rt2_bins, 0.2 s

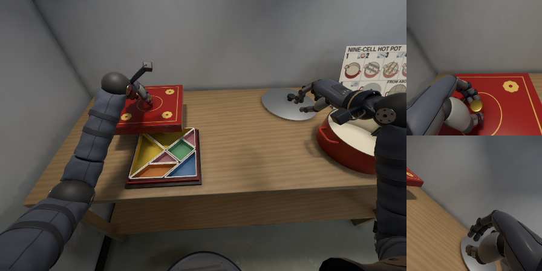R 519 -370 237, 49 9 -87, 85 15 50, 13, tips 15 33 125, 24 61 125, 6 61 125, -10 40 66, -22 39 60. L 718 156 160, 30 -33 -90, -88 -45 -13, 22, tips 14 -27 124, 23 -63 125, 6 -64 125, -10 -43 56, -22 -42 51. Base. Camera 129 -9 560, 67 -7 -74, -11 -99 0

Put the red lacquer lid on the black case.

0 128 128 128 128 128 128 220 128 128 128 128 128 128 128 128 128 128 128 128 128 128 128 94 118 128 126 128 128 237 128 128 128 128 128 128 128 128 128 128 128 128 128 128 128 128 128 128
